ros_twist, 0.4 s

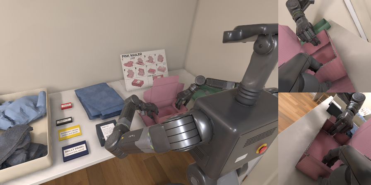R 450 -179 41, 2 9 -100, 3 100 9, 21, tips 16 36 124, 23 72 125, 6 71 125, -10 40 64, -22 39 59. L 445 45 23, -4 -27 -96, -4 96 -27, 0, tips 18 -41 123, 25 -53 126, 8 -53 126, -10 -42 56, -21 -41 51. Base. Camera -254 503 791, 74 -36 -57, -41 -91 5

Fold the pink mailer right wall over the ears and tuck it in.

right_twist: {linear: {x: -0.002, y: 0.002, z: -0.036}, angular: {x: -0.03, y: 0.00, z: 0.01}}
right_gripper: {position: 0.000}
right_thumb: {thumb_x: 0.000, thumb_y: 0.014, thumb_z: -0.005}
right_index: {index_x: 0.000, index_y: -0.007, index_z: 0.000}
right_middle: {middle_x: 0.000, middle_y: -0.007, middle_z: -0.002}
right_ring: {ring_x: 0.000, ring_y: 0.007, ring_z: -0.008}
right_little: {little_x: 0.002, little_y: 0.003, little_z: -0.007}
left_twist: {linear: {x: -0.001, y: -0.001, z: 0.001}, angular: {x: 0.00, y: 0.00, z: 0.00}}
left_gripper: {position: 0.000}
left_thumb: {thumb_x: 0.000, thumb_y: 0.000, thumb_z: 0.000}
left_index: {index_x: 0.000, index_y: 0.000, index_z: 0.000}
left_middle: {middle_x: 0.000, middle_y: 0.000, middle_z: 0.000}
left_ring: {ring_x: 0.000, ring_y: 0.000, ring_z: 0.000}
left_little: {little_x: 0.000, little_y: 0.000, little_z: 0.000}
cmd_vel: {linear: {x: 0.000, y: 0.000}, angular: {z: 0.000}}
